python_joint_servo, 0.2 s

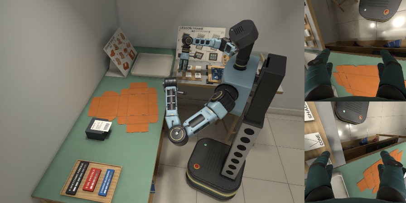R joints 62 63 -56 103 102 -90 -63, 453 -227 130, -9 42 -91, -17 89 42, 112, tips 19 -66 131, 19 66 131, -19 66 131, -19 -66 131. L joints 44 52 -41 130 81 -90 -15, 388 109 131, 8 -42 -91, -17 89 -42, 112, tips 19 66 131, 19 -66 131, -19 -66 131, -19 66 131. Torso joints 625. Base. Camera 23 1025 1027, 36 -63 -68, -88 -47 -3
right.servo_j([1.088, 1.093, -0.982, 1.793, 1.787, -1.575, -1.103])
right.gripper.move(0.112)
right.move_thumb(0.019, -0.066, 0.131)
right.move_index(0.019, 0.066, 0.131)
right.move_middle(-0.019, 0.066, 0.131)
right.move_ring(-0.019, -0.066, 0.131)
left.servo_j([0.770, 0.902, -0.716, 2.264, 1.421, -1.562, -0.257])
left.gripper.move(0.112)
left.move_thumb(0.019, 0.066, 0.131)
left.move_index(0.019, -0.066, 0.131)
left.move_middle(-0.019, -0.066, 0.131)
left.move_ring(-0.019, 0.066, 0.131)
torso.move(0.625)
base.move(0.000, 0.000, 0.000)

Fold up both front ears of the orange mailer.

right.servo_j([1.083, 1.117, -0.976, 1.823, 1.795, -1.568, -1.096])
left.servo_j([0.768, 0.911, -0.711, 2.290, 1.422, -1.562, -0.240])
base.move(0.010, 0.001, 0.022)
